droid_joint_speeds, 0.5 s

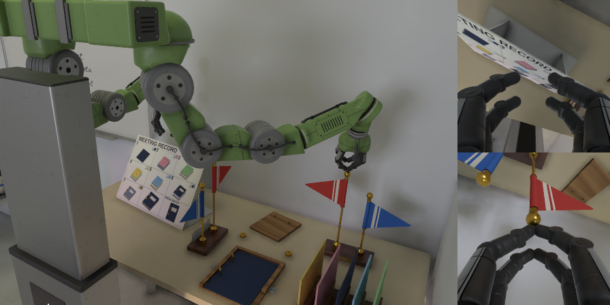R joints 43 26 49 36 66 -118 -110, 594 -523 342, 46 18 -87, -38 93 -1, 0, tips 18 -5 146, 18 8 146, -18 6 147, -18 -6 147. L joints 0 0 87 25 121 146 -127, 546 195 334, 0 0 -100, 35 -94 0, 34, tips 18 25 147, 18 -25 146, -18 -25 146, -18 25 146. Torso joints 841. Base. Camera -584 -751 815, 81 47 -36, 51 -86 2

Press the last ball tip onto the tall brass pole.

[0.04, -0.15, 0.31, 0.01, 0.18, -0.28, 0.22, 1.00, 0.000, 0.000, 0.000, 0.000, 0.000, 0.000, 0.000, 0.000, 0.000, 0.000, 0.000, 0.000, 0.01, -0.04, 0.03, 0.01, 0.00, 0.01, -0.01, 0.73, 0.000, 0.000, 0.000, 0.000, 0.000, 0.000, 0.000, 0.000, 0.000, 0.000, 0.000, 0.000, 0.000, 0.000, 0.000, 0.000]
